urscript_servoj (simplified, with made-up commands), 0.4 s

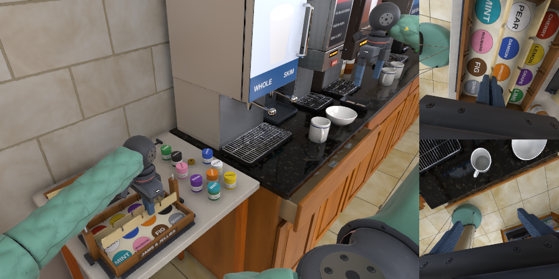R joints 148 89 -121 122 -74 112 -143, 508 -538 329, 0 0 -100, 0 -100 0, 110. L joints 85 64 -87 124 87 -90 -20, 629 295 79, 0 0 -100, 98 18 0, 3. Torso joints 683. Base. Camera 6 503 717, 70 -48 -53, -58 -82 -2
right: servoj([2.5786, 1.5468, -2.1041, 2.1368, -1.2870, 1.9515, -2.5027])
right: rq_move(0)
left: servoj([1.4791, 1.1143, -1.5168, 2.1644, 1.5217, -1.5641, -0.3426])
left: rq_move(249)
set_torso([0.683])
set_base([0.000, 0.000, 0.0000])

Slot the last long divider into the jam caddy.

left: servoj([1.4533, 1.1247, -1.5193, 2.1665, 1.5002, -1.5235, -0.3506])
left: rq_move(255)
set_base([0.000, 0.000, -0.0004])
